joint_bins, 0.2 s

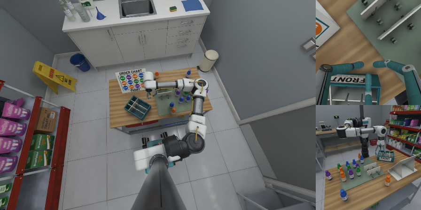R joints 87 34 -89 114 85 -91 -118, 534 -66 919, 1 -1 -100, -95 -30 0, 25, tips 0 -19 200, 16 10 199, -16 9 199. Torso joints 354. Base. Camera 64 -19 1854, 36 -9 -93, -24 -97 0

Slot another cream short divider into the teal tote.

125 148 130 129 127 129 137 36 128 128 128 128 128 128 128 128 128 128 128 128 128
